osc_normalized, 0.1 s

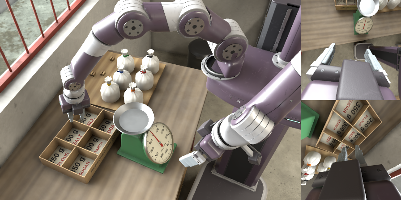R 343 -621 1005, -1 -18 -98, 78 -61 11, 28. L 392 -148 1196, -11 -46 -88, -98 21 1, 94. Base. Camera 819 -62 1862, -59 -31 -75, -46 89 -1

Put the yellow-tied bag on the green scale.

[-0.050, -0.007, -0.003, -0.002, -0.023, -0.106, 0.35, 0.000, 0.000, 0.000, 0.000, 0.000, 0.000, -1.00, 0.000, 0.000, 0.000]
